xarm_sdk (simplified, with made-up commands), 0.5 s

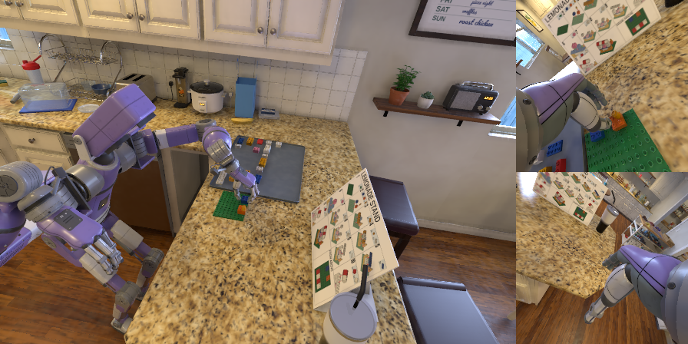R 382 -334 245, 0 0 -100, 100 0 0, 96, tips 15 -12 123, 21 106 124, 4 106 125, -13 107 122. L 591 153 80, 0 0 -100, -99 -13 0, 28, tips 16 -26 125, 24 -68 125, 6 -68 125, -10 -40 66. Base. Camera 811 -610 782, -18 79 -58, 96 27 8
right.set_servo_cartesian([381.7, -334.4, 245.4, 179.9, 0.0, 90.0])
right.set_gripper_position(850)
right.move_thumb(14.9, -12.1, 123.1)
right.move_index(21.1, 105.7, 124.2)
right.move_middle(4.0, 106.3, 125.3)
right.move_ring(-12.5, 106.7, 121.6)
left.set_servo_cartesian([591.1, 152.6, 80.3, -179.9, 0.0, -82.7])
left.set_gripper_position(245)
left.move_thumb(15.7, -25.6, 124.6)
left.move_index(23.8, -68.4, 125.3)
left.move_middle(6.5, -68.2, 125.0)
left.move_ring(-9.9, -40.0, 66.1)
base.move(0.0, 0.0, 0.0)

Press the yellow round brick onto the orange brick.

right.set_servo_cartesian([382.0, -334.6, 245.3, 180.0, 0.0, 90.0])
left.set_servo_cartesian([605.6, 147.6, 30.3, -180.2, 0.1, -82.3])
left.set_gripper_position(244)
left.move_thumb(15.5, -25.4, 124.7)
left.move_middle(6.5, -68.8, 125.7)
left.move_ring(-9.8, -40.0, 66.2)
base.move(0.1, -0.1, 0.0)
